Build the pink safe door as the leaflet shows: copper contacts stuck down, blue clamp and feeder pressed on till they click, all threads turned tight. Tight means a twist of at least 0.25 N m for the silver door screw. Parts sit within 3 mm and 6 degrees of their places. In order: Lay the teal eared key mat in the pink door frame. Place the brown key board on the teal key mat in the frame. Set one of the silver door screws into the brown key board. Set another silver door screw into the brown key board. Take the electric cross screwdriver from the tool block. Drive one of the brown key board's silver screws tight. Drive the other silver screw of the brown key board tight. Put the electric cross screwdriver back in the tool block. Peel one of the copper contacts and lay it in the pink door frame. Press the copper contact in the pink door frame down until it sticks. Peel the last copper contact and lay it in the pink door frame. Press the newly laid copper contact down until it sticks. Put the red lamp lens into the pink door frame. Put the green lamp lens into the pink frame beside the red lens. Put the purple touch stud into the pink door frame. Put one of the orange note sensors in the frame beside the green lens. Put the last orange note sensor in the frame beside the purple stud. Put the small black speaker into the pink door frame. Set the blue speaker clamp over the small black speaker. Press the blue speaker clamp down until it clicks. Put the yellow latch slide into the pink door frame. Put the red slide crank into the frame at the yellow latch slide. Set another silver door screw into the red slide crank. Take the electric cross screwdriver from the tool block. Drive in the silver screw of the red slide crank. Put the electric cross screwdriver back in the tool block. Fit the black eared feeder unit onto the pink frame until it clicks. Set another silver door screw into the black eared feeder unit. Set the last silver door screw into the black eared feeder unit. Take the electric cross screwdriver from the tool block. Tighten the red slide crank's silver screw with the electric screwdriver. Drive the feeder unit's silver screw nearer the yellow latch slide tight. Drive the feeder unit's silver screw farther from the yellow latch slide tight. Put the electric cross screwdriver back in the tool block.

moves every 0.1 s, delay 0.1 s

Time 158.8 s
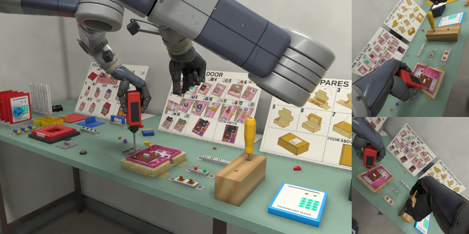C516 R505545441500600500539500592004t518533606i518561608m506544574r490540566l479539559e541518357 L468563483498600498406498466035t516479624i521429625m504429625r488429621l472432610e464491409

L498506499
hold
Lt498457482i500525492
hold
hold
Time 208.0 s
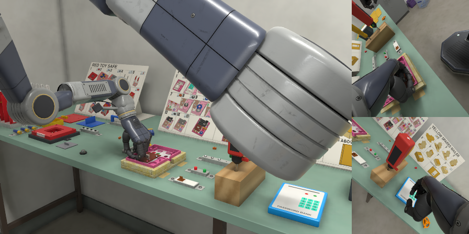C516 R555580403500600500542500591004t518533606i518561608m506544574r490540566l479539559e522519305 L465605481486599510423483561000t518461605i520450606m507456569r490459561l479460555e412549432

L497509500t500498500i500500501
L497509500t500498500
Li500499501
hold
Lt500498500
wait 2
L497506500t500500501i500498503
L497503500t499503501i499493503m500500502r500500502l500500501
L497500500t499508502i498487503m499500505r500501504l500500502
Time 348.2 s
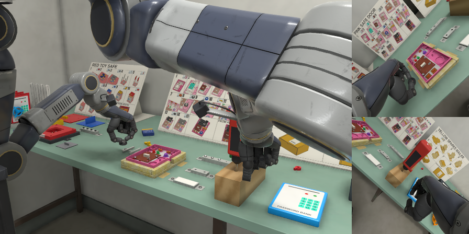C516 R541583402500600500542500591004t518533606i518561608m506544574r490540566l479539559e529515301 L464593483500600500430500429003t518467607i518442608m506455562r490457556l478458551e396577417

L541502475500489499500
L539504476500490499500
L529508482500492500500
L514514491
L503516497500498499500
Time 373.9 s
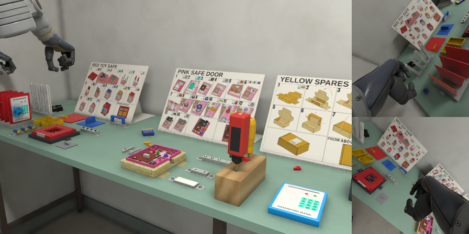C516 R400539518500600499544500590004t518533606i518561608m506544574r490540566l479539559e412495419 L285556640500600499413499451007t517469606i518437608m507456574r490460566l479461560e280550573

hold
hold
hold
L498503502503503501500t499507502i499494500
L498507504506506502500
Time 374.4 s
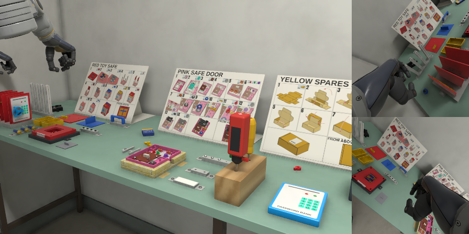C516 R401539518500600499544500590004t518533606i518561608m506544574r490540566l479539559e412495419 L285557640499600501412500453009t517470607i518436608m507456574r490460566l479461560e279550573

L497511505509509504500t500505500
L497513506511510505500
L496514507512511504500
L496514508512512504500
L496515508512511505500
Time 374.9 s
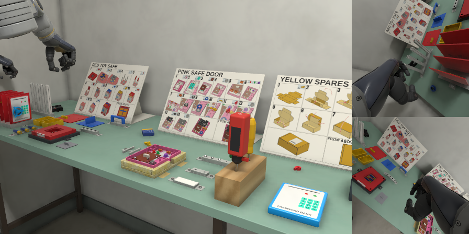C516 R401539518500600499544500590004t518533606i518561608m506544574r490540566l479539559e412495419 L284564645494597522404500471016t517475607i517431608m507456574r490460566l479461560e277555570

L496517508511511505500
L496522507512511504500
L497528507512509504500
L498532505509505503500
L499533502506502501500
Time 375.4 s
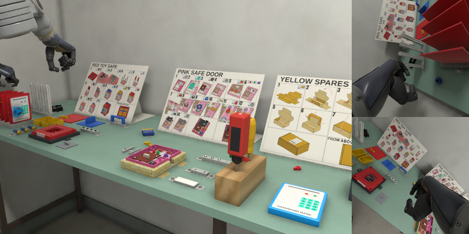C516 R401539518500600499544500590004t518533606i518561608m506544574r490540566l479539559e412495419 L282579650491590543401496487016t517475607i517431608m507456574r490460566l479461560e274562563

L499533500504501500500
L500532500503501500500
L500531500
L500529499
L499521499
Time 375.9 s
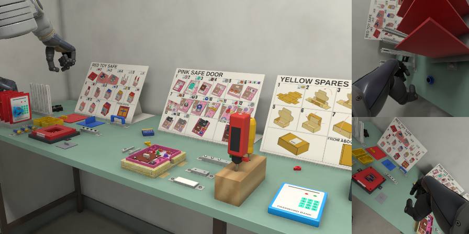C516 R401539518500600499544500590004t518533606i518561608m506544574r490540566l479539559e412495419 L282594651492588546401497488016t517475607i517431608m507456574r490460566l479461560e272566556

L499512499
L499504499
hold
hold
hold
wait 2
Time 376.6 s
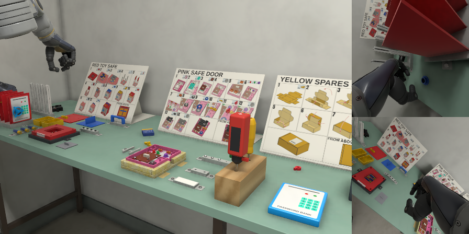C516 R401539518500600499544500590004t518533606i518561608m506544574r490540566l479539559e412495419 L282598650492588546401497488016t517475607i517431608m507456574r490460566l479461560e272567555

hold
L500499499
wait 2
L500500499
hold
L500501499
L499509500
L498518500500499500500
L498521500
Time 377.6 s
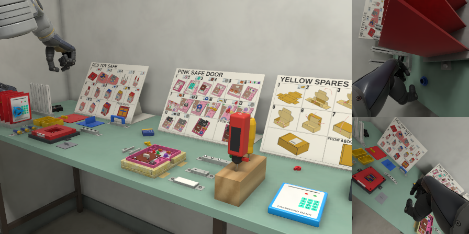C516 R401539518500600499544500590004t518533606i518561608m506544574r490540566l479539559e412495419 L282603651491589546401497487016t517475607i517431608m507456574r490460566l479461560e272567554

L499519499
L499515499
L499511499
L499507499
L499504499
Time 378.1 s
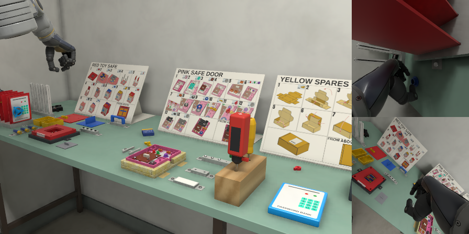C516 R401539518500600499544500590004t518533606i518561608m506544574r490540566l479539559e412495419 L282610651491588546401497487016t517475607i517431608m507456574r490460566l479461560e272568553

hold
hold
hold
L499501499
L499502499
L499502499501501501500
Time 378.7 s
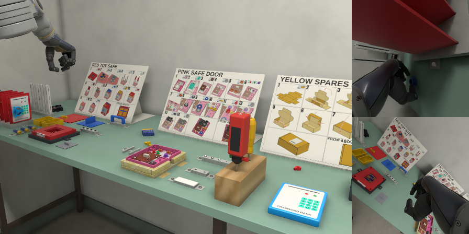C516 R401539518500600499544500590004t518533606i518561608m506544574r490540566l479539559e412495419 L282611650491588546401497487016t517475607i517431608m507456574r490460566l479461560e271568552

L499502499
hold
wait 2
Lt500495500i501506500
hold
Li501506500
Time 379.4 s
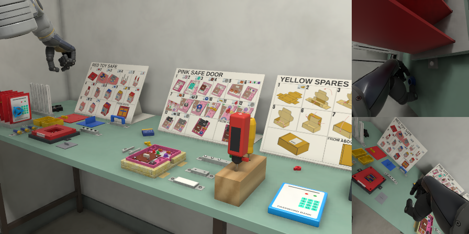C516 R401539518500600499544500590004t518533606i518561608m506544574r490540566l479539559e412495419 L282611650491588547401496488010t517472607i518436608m507456574r490460566l479461560e271568552

Lt500498500i500506500
Li500506500
Lt500502499i500501499
L499500500t501499498i501503497m500500499r500500499l500499499
Lt501495497i501504496m500500497r500500497l501500497
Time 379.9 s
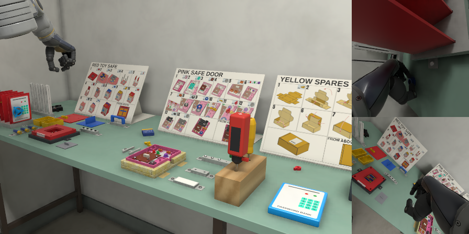C516 R401539518500600499544500590004t518533606i518561608m506544574r490540566l479539559e412495419 L282611650491588547401496488009t517472606i518440608m507456574r490460566l479461560e271568552

Lt500494497i501506497l501500497
Lt500495498m500500497r500500497l501500497
Lt500495498i502509497m500500497r500500497l501500497
Li502509496m500500497r500500497
Lm500500497r500500497l500500498
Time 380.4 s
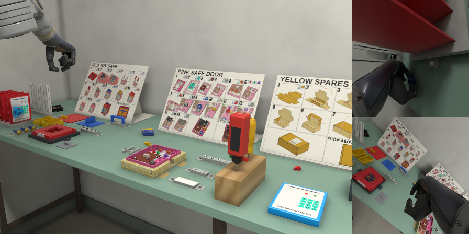C516 R401539518500600499544500590004t518533606i518561608m506544574r490540566l479539559e412495419 L282611651491588547401496488007t518470607i518439609m507456569r490460562l480461555e271568552

hold
Lm500500497r500500497l500499498
L499500499
Lm500500497r499499498
L499499499l500499499
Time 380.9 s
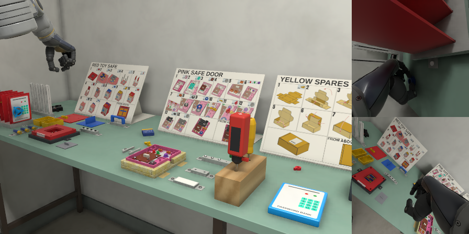C516 R401539518500600499544500590004t518533606i518561608m506544574r490540566l479539559e412495419 L282611650491588547401496488007t518470607i519439609m507456565r490460558l479460552e271568552

hold
L499498500m500499499r500499499l500499499
L500496500
L500491500
L500487499r500498499l500499499
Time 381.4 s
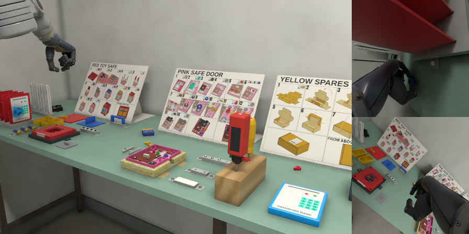C516 R401539518500600499544500590004t518533606i518561608m506544574r490540566l479539559e412495419 L282609651491588547401496488008t518470607i519439609m507455563r490459557l478459551e271568552

L499480499
L499472499e505496506
L500465500
L500461500
L499459499
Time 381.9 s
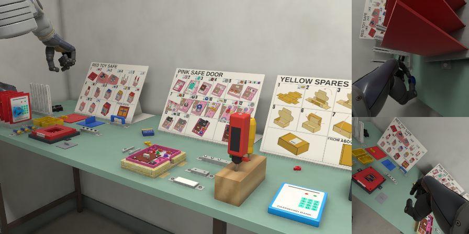C516 R401539518500600499544500590004t518533606i518561608m506544574r490540566l479539559e412495419 L282594650491588547401496488008t518470607i519439609m507455563r490457556l478458550e273566555

L499459499
L499459499
L500459499
L502460496500498499500
L505462491500496499500
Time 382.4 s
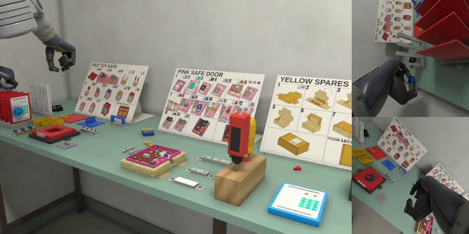C516 R401539518500600499544500590004t518533606i518561608m506544574r490540566l479539559e412495419 L282569649490588547401497486008t518470607i519439609m507455563r490457556l478458550e274562562

L510469482499493500500
L514479475499489500500
L518488470500487500500
L519493468500487500500
L518495469499487500500
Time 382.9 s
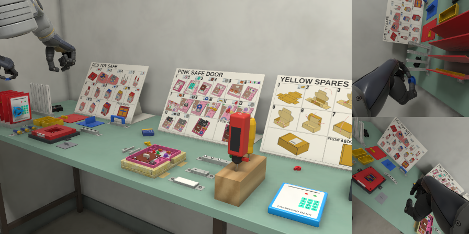C516 R401539518500600499544500590004t518533606i518561608m506544574r490540566l479539559e412495419 L291561634481588543406496465008t518470607i519439609m507455563r490457556l478458550e278566555

L517496469499486500500
L517497469499486500500e508509476
L518497469500486499500e507508478
L518496469500487499500e504507481
L517496469499487500500t499495496e503505484
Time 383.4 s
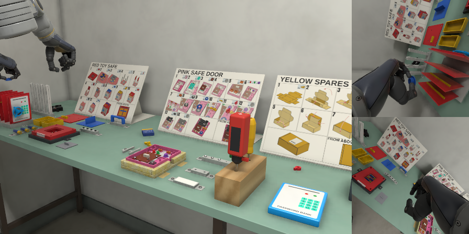C516 R401539518500600499544500590004t518533606i518561608m506544574r490540566l479539559e412495419 L301559617471589537418497442008t518470607i519439609m507455563r490457556l478458550e281571542

L517496470499486500500
L517497470499486500500
L514497474499489500500
L509498483500493500500
L504499491500496500500
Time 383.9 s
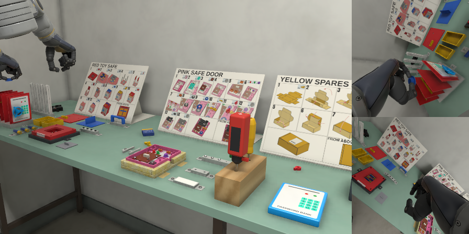C516 R401539518500600499544500590004t518533606i518561608m506544574r490540566l479539559e412495419 L308557605465589530431497428008t518470607i519439609m507455563r490457556l478458550e283572536

hold
hold
hold
L499499500
hold
B500497500
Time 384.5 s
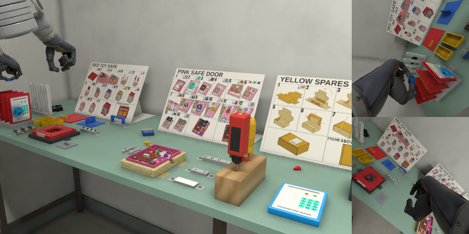C516 R401539518500600500544500590004t518533606i518561608m506544574r490540566l479539559e412495419 L308557604464589529432496427008t518470607i519439609m507455563r490457556l478458550e283572536

B500491500
B500484501
B500477501
B500471501
B500466501
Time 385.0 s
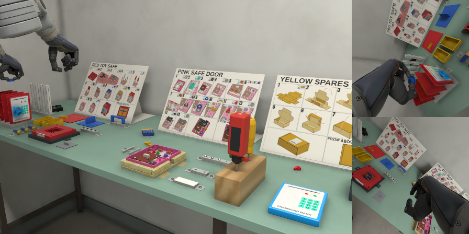C516 R407539514500600499544500590004t518533606i518561608m506544574r490540566l479539559e420495413 L314557600464589529432496427008t518470607i519439609m507455563r490457556l478458550e291572530

B500460501
B500455501
B500451502
B500447502
B500442502
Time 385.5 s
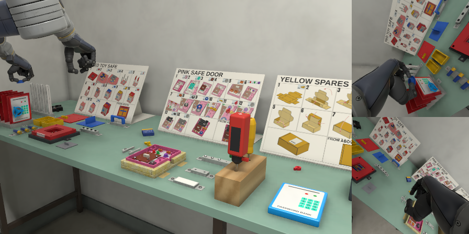C516 R429539499500600499543500590004t518533606i518561608m506544574r490540566l479539559e441495399 L335557584464589529432496427008t518470607i519439609m507455563r490457556l478458550e311572516

B500439502
B500437502
B500435502
B500433502
B500432502
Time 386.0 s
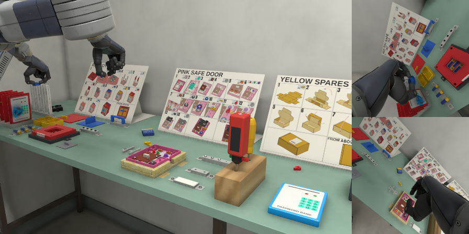C516 R454539481500600499542500591004t518533606i518561608m506544574r490540566l479539559e470495380 L360557566464589529433496426008t518470607i519439609m507455563r490457556l478458550e339572496

Lt498495497i501509495 B500433502
B500434502
B500434502
B500436502
B500439502
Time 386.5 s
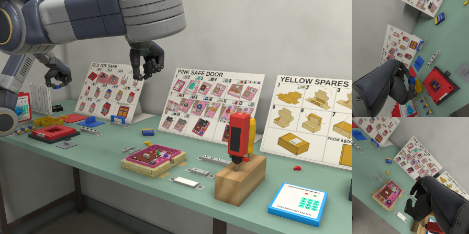C516 R487539459500600500542500591004t518533606i518561608m506544574r490540566l479539559e500495361 L392557543464589528433496425008t517470607i518439609m507455563r490457556l478458550e368572475

B500442502
B500445502
B500450501
B500455501
B500459501
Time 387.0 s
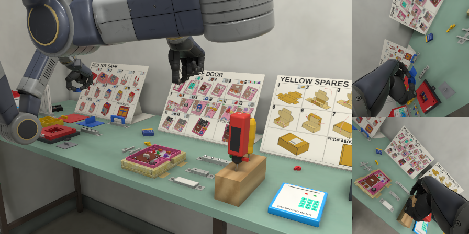C516 R509539445500600500541500591004t518533606i518561608m506544574r490540566l479539559e525495345 L414557528463589528434496425008t517470607i518439609m507455563r490457556l478458550e392572459

B500464502
B500471501
B500477501
B500483500
B500489500
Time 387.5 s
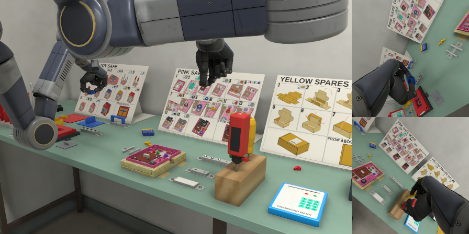C516 R522539436500600500541500591004t518533606i518561608m506544574r490540566l479539559e537495338 L427557519463589528434496425008t517470607i518439609m507455563r490457556l478458550e404572450

hold
hold
hold
L499500499
L503501496
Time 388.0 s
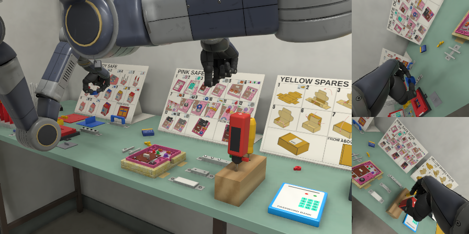C516 R523539435500600499541500591004t518533606i518561608m506544574r490540566l479539559e538495337 L428557518463589528434496425008t517470607i518439609m507455563r490457556l478458550e405572450

L508505492
L514509487500499500500
L521514481500498501500
L526519476500498501500
L529521474500498501500
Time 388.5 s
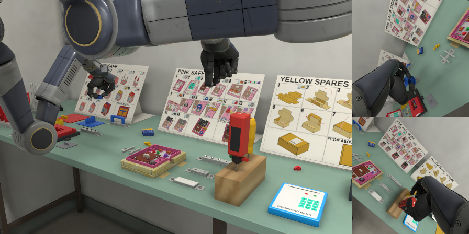C516 R524539435500600499541500591004t518533606i518561608m506544574r490540566l479539559e538495337 L436562512462588527436496424008t517470607i518439609m507455563r490457556l478458550e403574444

L531521473
L532521472499498500500
L531521472499498500500
L530521473499498500500
L531522473500498501500
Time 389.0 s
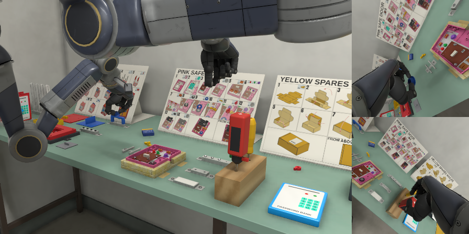C516 R524539435500600499541500591004t518533606i518561608m506544574r490540566l479539559e538495337 L455575495460588525439494421008t517470607i518439609m507455563r490457556l478458550e402575439

L531521473500498501500
L531521472499498500500
L531521472499498500500
L531521472
L530521474500498500500
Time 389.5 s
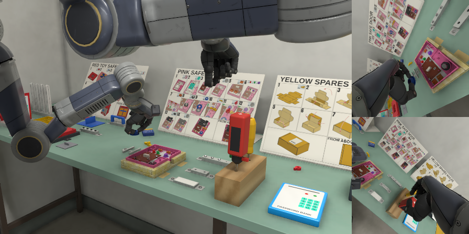C516 R524539435500600499541500591004t518533606i518561608m506544574r490540566l479539559e538495337 L472587480457587523442493419008t517470607i518439609m507455563r490457556l478458550e409573438

L527521476500498500500
L518521483
L508519492
L501515497
L499511499
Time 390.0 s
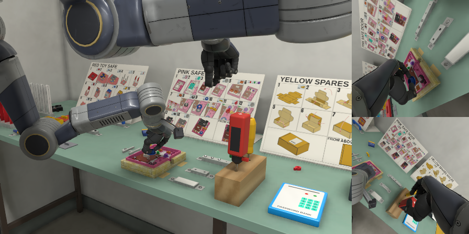C516 R524539435500600500541500591004t518533606i518561608m506544574r490540566l479539559e538495337 L481597472456587523443493418008t517470607i518439609m507455563r490457556l478458550e413572437

L499506500
L499502500
hold
hold
hold
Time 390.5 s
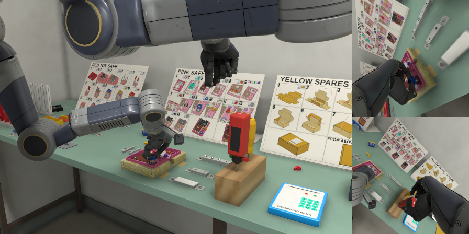C516 R524539435500600500541500591004t518533606i518561608m506544574r490540566l479539559e538495337 L481600472457587522443493418008t517470607i518439609m507455563r490457556l478458550e412572437

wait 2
L499501500500499500500
L499503500
L500504501499500499500
L500504501
hold
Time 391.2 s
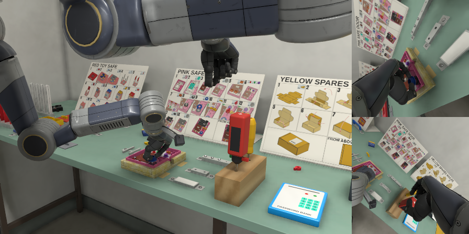C516 R524539435500600500541500591004t518533606i518561608m506544574r490540566l479539559e538495337 L482602473457588521444492418008t517470607i518439609m507455563r490457556l478458550e412572437

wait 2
L499500500
L499501500
L499502500500499499500
L498502499
L498502499
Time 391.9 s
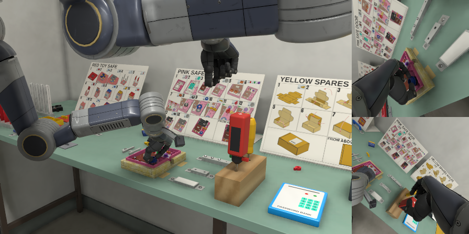C516 R524539435500600500541500591004t518533606i518561608m506544574r490540566l479539559e538495337 L482603473458588521444493417008t517470607i518439609m507455563r490457556l478458550e412572437

L499502500
L499503500
L499503500
hold
hold
